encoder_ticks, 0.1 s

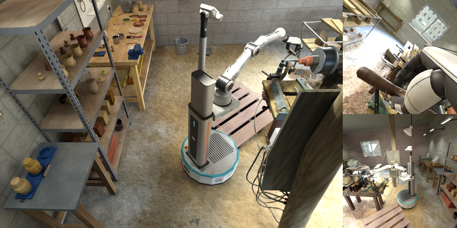R joints -9 54 43 -61 53 43, 964 19 273, 25 -21 -94, 85 -42 32, 26, tips 21 38 176, 30 86 177, 6 85 178, -17 81 172, -39 83 155. Torso joints 574. Base. Camera -965 -942 1387, 33 61 -72, 85 -53 -5
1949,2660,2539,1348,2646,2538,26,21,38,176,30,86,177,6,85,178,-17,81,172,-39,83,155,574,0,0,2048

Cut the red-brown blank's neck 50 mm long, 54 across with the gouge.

1952,2655,2544,1348,2645,2537,11,16,65,168,29,72,173,6,74,173,-17,78,172,-39,83,155,574,0,0,2048
